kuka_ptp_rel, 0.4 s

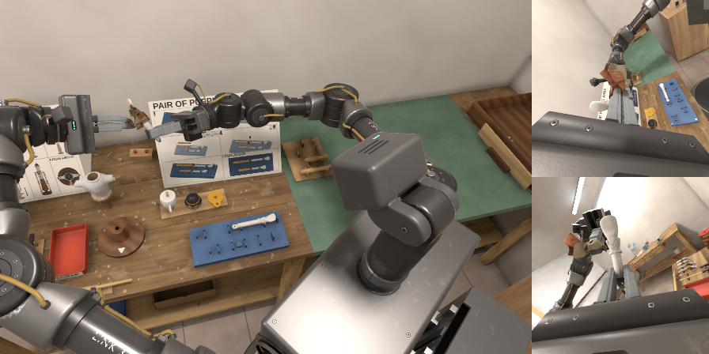R joints 76 32 -78 93 2 21 -62, 614 20 431, 16 97 18, 82 -3 -58, 14. L joints 108 23 -91 56 -54 73 2, 611 68 500, -28 -89 -35, -50 45 -74, 2. Torso joints 739. Base. Camera 49 292 1047, 38 -47 -80, -73 -68 5

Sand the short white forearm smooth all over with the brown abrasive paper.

R: PTP_REL {A1 2.72, A2 0.67, A3 -1.57, A4 -0.56, A5 -3.29, A6 4.60, A7 -0.52}
R: GRIP(0.0)
L: PTP_REL {A1 6.51, A2 -6.39, A3 -19.16, A4 -8.39, A5 6.73, A6 13.58, A7 -1.25}
L: GRIP(0.0)
